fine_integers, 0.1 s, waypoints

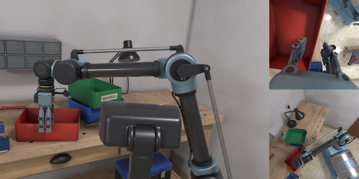R 167 714 86, 0 1 -100, -90 -45 0, 60. Camera -620 128 540, 93 24 -27, 27 -96 9
16655,71441,8594,-26647,16514,102,6050

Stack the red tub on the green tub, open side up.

16671,71383,6654,-26473,16731,-34,6048
